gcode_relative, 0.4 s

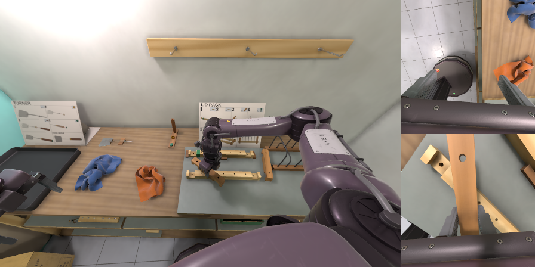R 431 -211 101, -1 0 -100, 43 -90 0, 31. L 399 326 326, 0 0 -100, 84 -54 0, 110. Base. Camera 131 -32 720, 65 -28 -70, -39 -92 0

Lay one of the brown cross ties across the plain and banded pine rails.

T1 G91 G1 X59.5 Y31.4 Z1.5 A0.1 B-0.1 C-28.5 S0.0
T2 G91 G1 X-0.4 Y0.2 Z0.1
